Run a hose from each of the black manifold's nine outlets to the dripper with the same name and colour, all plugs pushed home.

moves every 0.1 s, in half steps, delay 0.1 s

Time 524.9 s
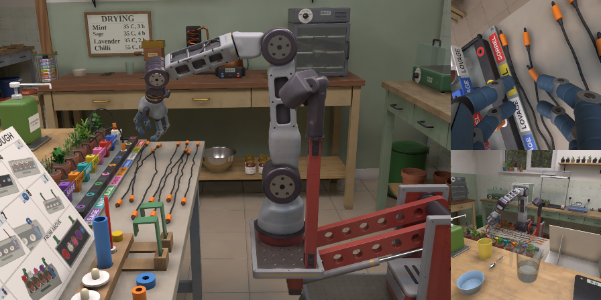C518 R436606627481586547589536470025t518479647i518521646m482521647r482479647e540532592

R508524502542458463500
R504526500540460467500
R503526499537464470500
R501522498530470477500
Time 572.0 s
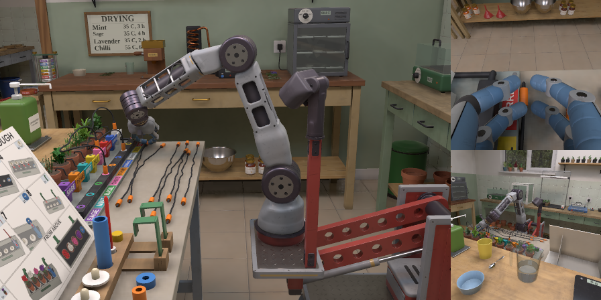C518 R426619657500564576600501499011t518487647i518513647m482514646r482494644e510538597

Rr500488504
Rr500486504
Rt500491500i500510500m500482492r500501501
Rm500481491r500514492
Rt500492500m500483491r500515491
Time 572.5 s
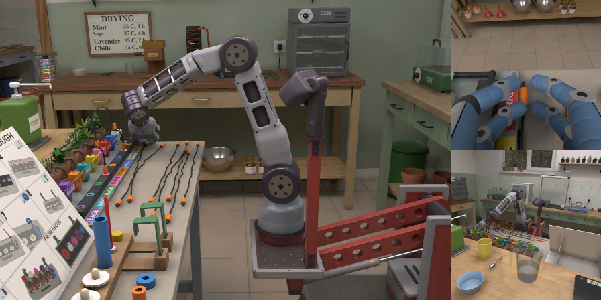C518 R426619657499565576600502499013t518485647i518514647m482511646r482493645e511537597

Rm500487492
hold
Rm500486491r500512492
Rr500513492
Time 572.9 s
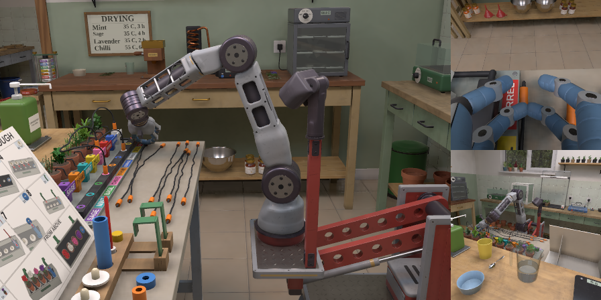C518 R426619657500565576600502499030t518477647i518523647m482507643r482496643e510538597

Rm500485491
Rm500485491r500513492
hold
Rr500513491
hold
Rr500513491
R498504499t500502500i500497500m500510504r500489503
R506494494m500514505r500476505
R517482484501504498500i500498500m500514505r500473506
R529464468497512505500r500473505
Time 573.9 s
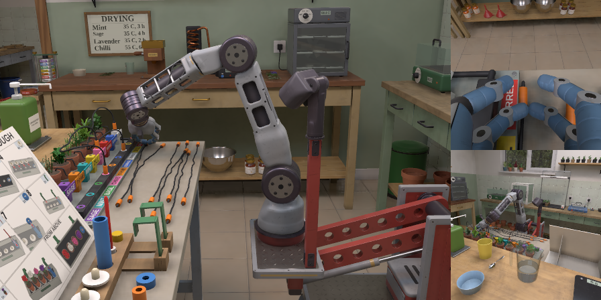C518 R426619656500565576600501499027t518479647i518521647m482513644r482493643e511537596

R535454451492524511500m500503501r500482502
R537454434483542518500r500501499
R536460424479556523500r500509499
R532466418478562525500m500499500r500512499
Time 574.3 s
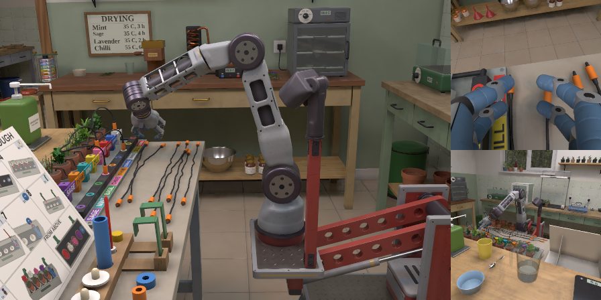C518 R433611647507569572598508483026t518479647i518521647m482521647r482468648e517535594

R530470414479564523500
R525474409478566520500
R522478407479568518500
R518482406478568516500
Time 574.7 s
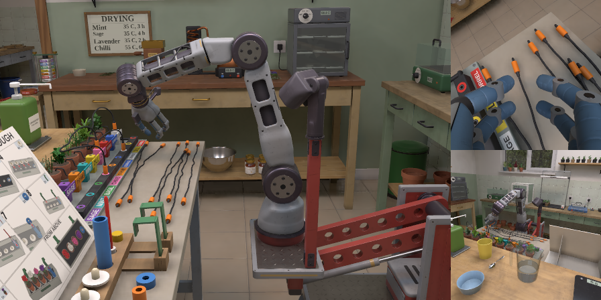C518 R440605627524582552576518437026t518479647i518521647m482520647r482479647e518535592

R516484406479570514500
R514484406478570511500
R511486402479570509500
R508490400478570507500
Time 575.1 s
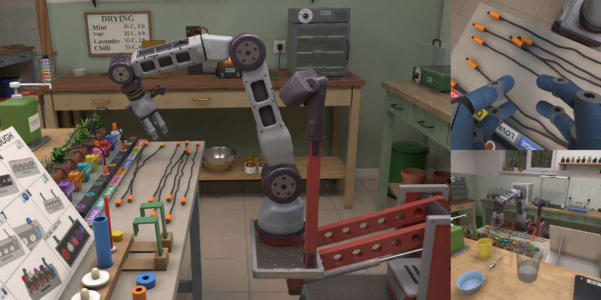C518 R443602610534589530543514411026t518479647i518521647m482520647r482479647e516536592

R505492401480570503500
R502494402479570500500
R500494402479570498500
R498496402480570496500
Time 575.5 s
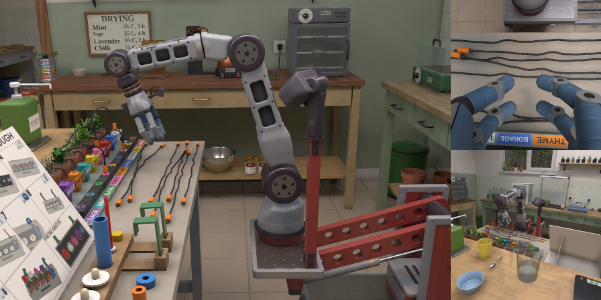C518 R445600590538593501496503400026t518479647i518521647m482520647r482479647e515536591

R495498402479570493500
R492502400478570491500
R488504403477570488500
R485508404478570486500
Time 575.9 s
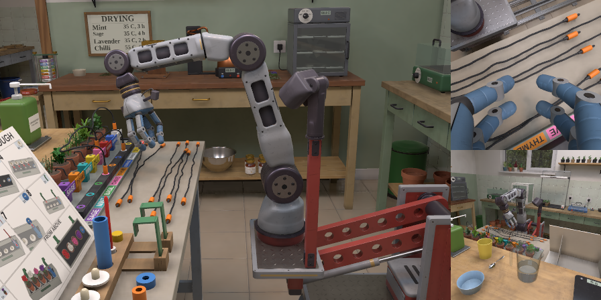C518 R444600569535589471451491413026t518479647i518521647m482520647r482479647e516536591

R482512407477568483500
R478520409476568481500
R473530413475566478500
R471542426476560476500
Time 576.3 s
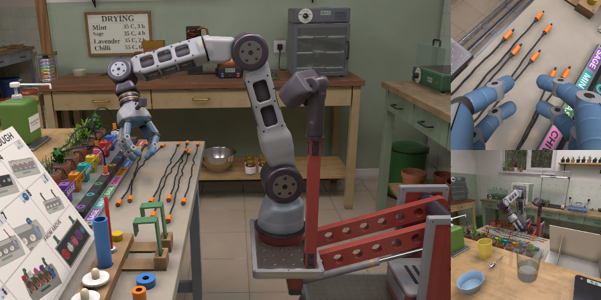C518 R440602549525580445416489446026t518479647i518521647m482520647r482479647e518535590

R471554444478554477500
R478556468483544482500
R487548486487532486500
R494528499493518492500
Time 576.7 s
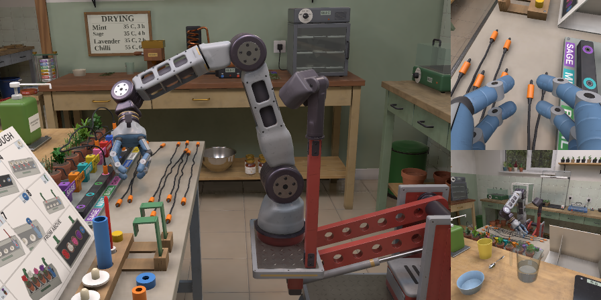C518 R435611537513568428402498481026t518479647i518521647m482520647r482479647e516536589

R497512501
hold
hold
hold
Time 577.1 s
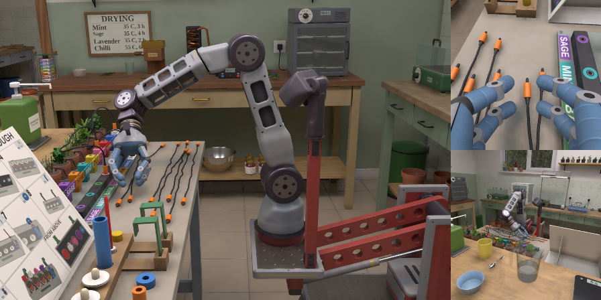C518 R434614537509565425401501489026t518479647i518521647m482520647r482479647e515536590

R500502496t500504500i500496500m500497500r500504500
R501506489497500501500t500506500i500495500m500495500r500506500
R500510487i500495500m500495500
R499510488t500505500i500495500m500495500r500505500
R498510490499502502500t500509496i500488495m500488495r500513495
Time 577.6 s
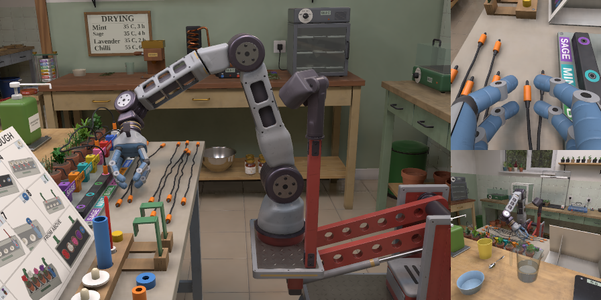C518 R434615535509564424401501489017t518484647i518517647m482517647r482484647e515536589

R500508491t500502500i500499500m500499500r500502500
R500508491i500500501m500500501
R499510493r500495502
R500516496
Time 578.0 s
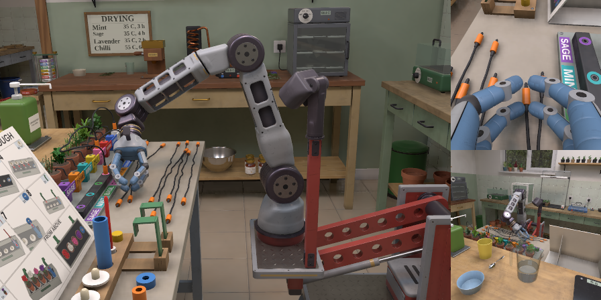C518 R434617533508564424401500490008t518488646i518512646m482512646r482490646e514536589

R500522496t500499500
R500520496
R501516498
R500508500
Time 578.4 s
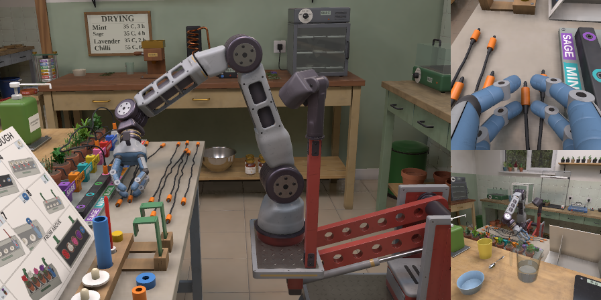C518 R434621532508564424401500490010t518487647i518513647m482513647r482487647e513537589

hold
hold
hold
Rt500490500i500510500m500484492r500517492
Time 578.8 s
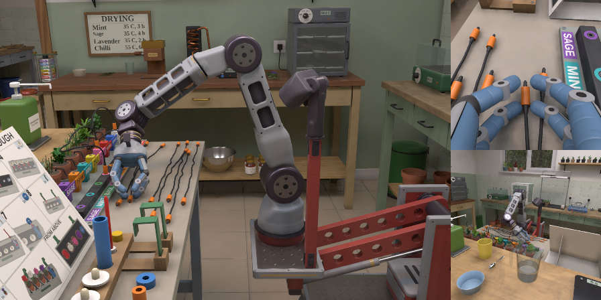C518 R434621532508564423401500490011t518487647i518513647m482513647r482487646e512537588

Rm500481491r500518491
R500504500t500492500m500483492
Rm500487494r500513494
hold
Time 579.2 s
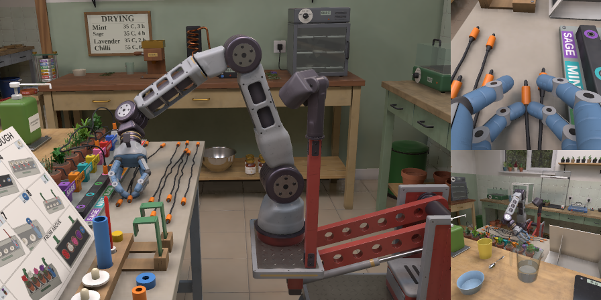C518 R434622532508564424401500490028t518478647i518522647m482509645r482491644e512537588

hold
Rr500512494
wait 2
R502478505
R507450513500502500500
R519416528500504500500
